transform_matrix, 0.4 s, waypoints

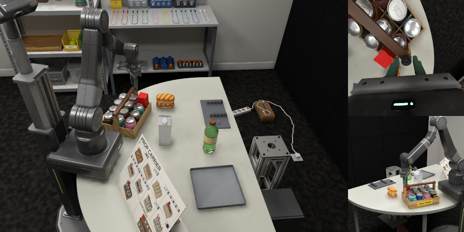R 116 493 190, 0 0 -100, -72 69 0, 35. Base. Camera 649 -879 1184, -15 74 -65, 98 22 2
matrix: -0.693 -0.721 -0.002 0.116 -0.721 0.693 0.002 0.493 -0.001 0.003 -1.000 0.190; gripper: 0.035
base: 0.000 0.000 0.000

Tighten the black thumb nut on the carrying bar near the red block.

matrix: -0.229 -0.973 0.000 0.116 -0.973 0.229 -0.001 0.493 0.001 0.000 -1.000 0.190; gripper: 0.017
